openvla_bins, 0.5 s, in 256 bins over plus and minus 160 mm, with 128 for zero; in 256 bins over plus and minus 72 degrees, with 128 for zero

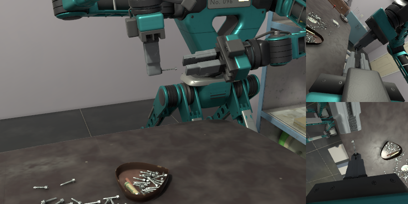R 1 -72 781, 11 91 39, 17 37 -91, 2. L 81 -82 793, -98 17 -12, -21 -85 48, 16. Camera 404, -1 -93 -38

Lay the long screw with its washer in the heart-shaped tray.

109 181 90 128 139 137 0 179 119 135 128 128 128 42
